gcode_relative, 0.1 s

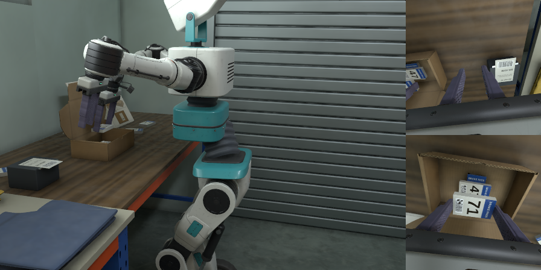R 487 -35 114, 26 -1 -97, 3 100 0, 94. L 403 249 196, 26 -1 -97, 0 100 0, 40. Base. Camera -255 1376 483, 20 -95 -25, -98 -21 3

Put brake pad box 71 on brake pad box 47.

T1 G91 G1 X0.0 Y1.7 Z-18.6 A0.0 B0.0 C0.0 S91.7
